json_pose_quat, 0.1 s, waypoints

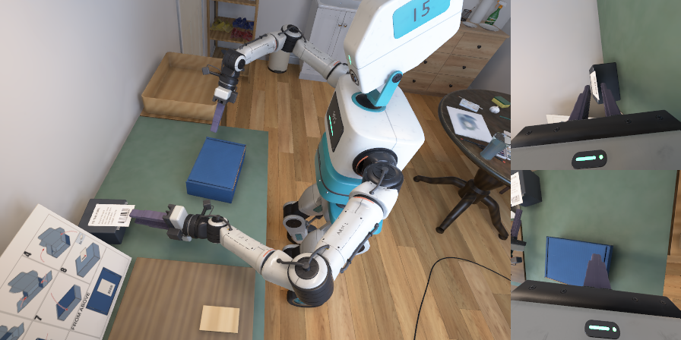R 543 -92 142, 21 32 -92, -10 -93 -34, 0. L 706 293 83, 97 -14 -20, -21 -3 -98, 26. Base. Camera 398 709 826, -3 -67 -74, -99 -8 11
{"right": {"position": [0.543, -0.092, 0.142], "rotation": [0.169, -0.979, 0.066, -0.094], "gripper": 0.000}, "left": {"position": [0.706, 0.293, 0.083], "rotation": [0.399, -0.523, 0.572, -0.490], "gripper": 0.026}, "base": [0.000, 0.000, 0.000]}

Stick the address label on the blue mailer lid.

{"right": {"rotation": [0.174, -0.978, 0.066, -0.096]}, "left": {"position": [0.729, 0.290, 0.077], "rotation": [0.397, -0.526, 0.570, -0.491]}, "base": [0.001, 0.000, 0.000]}
